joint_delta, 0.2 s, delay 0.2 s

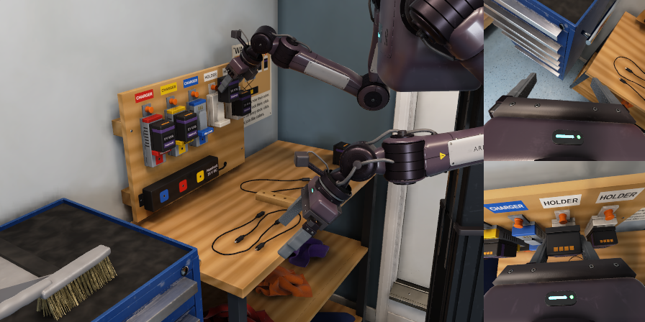R joints 1 17 9 117 5 -81 22, 557 -381 362, 58 -34 -74, -50 -86 0, 56. L joints -46 1 20 133 -28 -43 20, 367 307 225, 65 -1 -76, 1 -100 1, 110. Torso joints 944. Base. Camera 363 1141 719, 10 -92 -37, -100 -9 -3

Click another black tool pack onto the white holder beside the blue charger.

R524494508465490514493490 B500500500
